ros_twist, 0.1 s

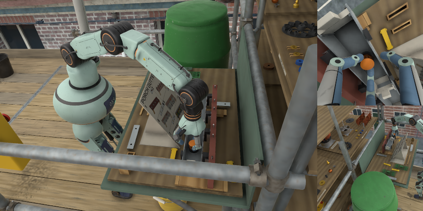R 558 -336 150, -5 2 -100, -49 87 4, 42, tips 0 -26 146, 31 18 147, -21 14 148. Base. Camera 622 -947 879, -21 73 -65, 98 18 -11

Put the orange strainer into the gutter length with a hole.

twist: {linear: {x: 0.000, y: 0.000, z: 0.000}, angular: {x: 0.00, y: 0.00, z: 0.00}}
gripper: {position: 0.041}
thumb: {thumb_x: 0.000, thumb_y: 0.000, thumb_z: 0.000}
index: {index_x: 0.000, index_y: 0.000, index_z: 0.000}
middle: {middle_x: -0.012, middle_y: 0.013, middle_z: 0.011}
cmd_vel: {linear: {x: 0.000, y: 0.000}, angular: {z: 0.00}}
